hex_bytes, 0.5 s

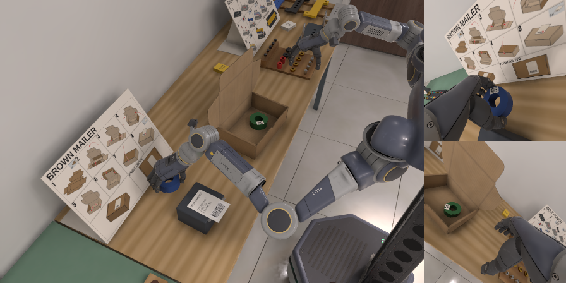R 346 861 1189, 0 100 0, -94 0 35, 87, tips 15 -4 124, 22 98 125, 4 98 125, -13 99 121, -28 99 105. L -154 956 704, -2 100 0, 100 2 9, 66, tips 15 -9 125, 22 -90 125, 4 -90 125, -13 -83 122, -27 -85 110. Base. Camera 1063, -1 74 67, 100 2 0

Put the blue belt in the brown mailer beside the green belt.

7FC7FE801800800800169800800800800800800800800800800800800800800800C8CDD07B480380AAF376C800800800800800800800800800800800800800800800800800800
